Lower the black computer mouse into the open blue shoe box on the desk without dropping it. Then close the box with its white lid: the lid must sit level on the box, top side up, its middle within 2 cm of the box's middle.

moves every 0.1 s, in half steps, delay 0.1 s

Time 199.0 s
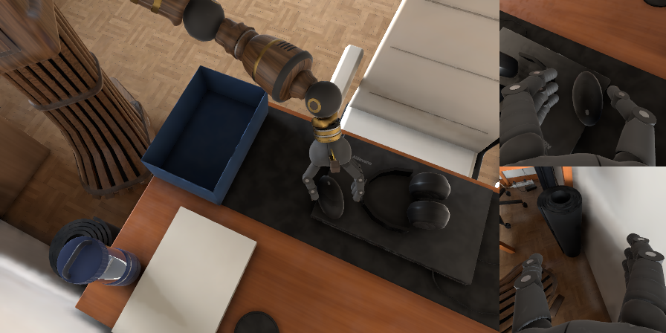C568 R287723327553563443432491427126t500425645i523574647m500574647r477574647e204636406 L544697309515574435402522501078t500549645i523453647m500453647r477453647e469650402

L500500500501508498500
hold
hold
hold
L496514502
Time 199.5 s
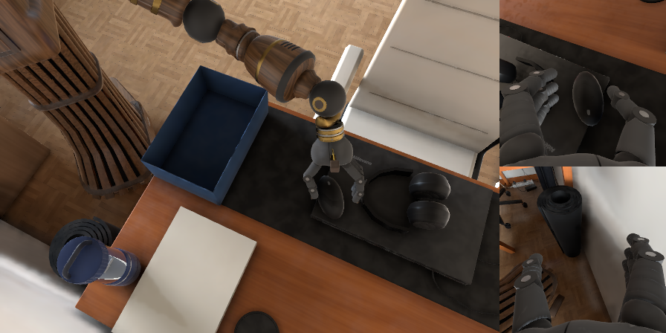C568 R287723327553563443432491427126t500425645i523574647m500574647r477574647e204636406 L544697309514575435403522505078t500549645i523453647m500453647r477453647e469650401

L493530502
L493536502502500501500
L494536501
L496528499
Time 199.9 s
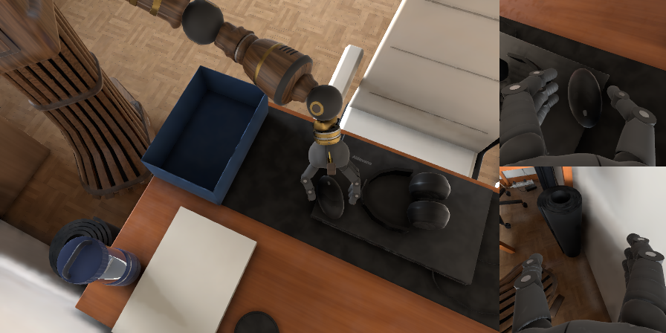C568 R287723327553563443432491427126t500425645i523574647m500574647r477574647e204636406 L542703310513575435403522505078t500549645i523453647m500453647r477453647e468652400

L499518502
hold
L500502500
hold
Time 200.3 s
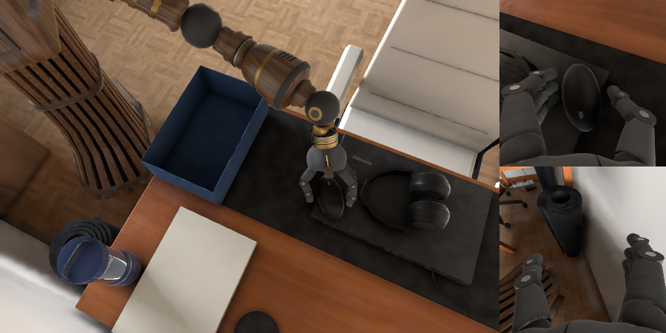C568 R287723327553563443432491427126t500425645i523574647m500574647r477574647e204636406 L542707310513575435403522505078t500549645i523453647m500453647r477453647e467653399

hold
hold
Lt500480500r500513500
Lt500485502r500508502
Lt500485502r500507502
